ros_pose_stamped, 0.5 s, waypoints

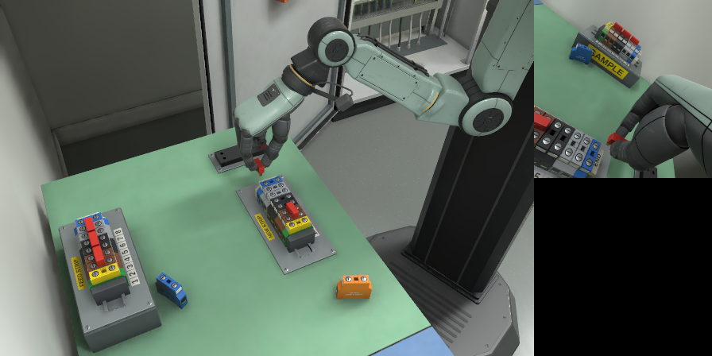R 465 -274 104, 7 -4 -100, 90 -43 8, 0, tips 20 44 148, 22 70 150, 8 53 77, -13 50 68. Base. Camera 975 227 794, -51 -48 -72, -69 73 0
pose: {position: {x: 0.4653, y: -0.2743, z: 0.1040}, orientation: {x: 0.846, y: 0.532, z: 0.020, w: 0.034}}
gripper: {position: 0.0000}
thumb: {thumb_x: 0.0196, thumb_y: 0.0443, thumb_z: 0.1485}
index: {index_x: 0.0215, index_y: 0.0701, index_z: 0.1500}
middle: {middle_x: 0.0084, middle_y: 0.0534, middle_z: 0.0766}
ring: {ring_x: -0.0134, ring_y: 0.0505, ring_z: 0.0680}
base: {forward: 0.0000, left: 0.0000, turn_left: 0.000}

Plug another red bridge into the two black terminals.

pose: {position: {x: 0.4786, y: -0.1966, z: 0.1045}, orientation: {x: 0.850, y: 0.526, z: 0.019, w: 0.031}}
thumb: {thumb_x: 0.0214, thumb_y: 0.0561, thumb_z: 0.1446}
index: {index_x: 0.0234, index_y: 0.0590, index_z: 0.1465}
middle: {middle_x: 0.0084, middle_y: 0.0535, middle_z: 0.0764}
ring: {ring_x: -0.0134, ring_y: 0.0505, ring_z: 0.0678}
base: {forward: -0.0001, left: 0.0000, turn_left: 0.000}
